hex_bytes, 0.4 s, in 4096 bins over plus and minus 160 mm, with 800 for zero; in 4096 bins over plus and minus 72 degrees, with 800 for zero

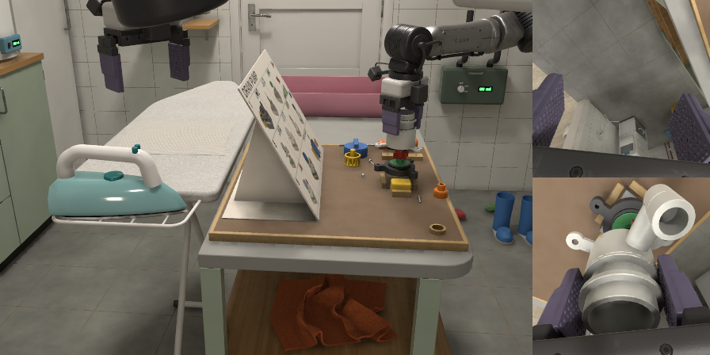R 286 362 1180, 0 100 0, 78 0 63, 61. L -172 172 816, 0 100 0, 77 0 64, 94. Base. Camera 523, -1 38 93, 100 1 0

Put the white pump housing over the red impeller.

8458878548087FC8FD757800800800800800800000800800800
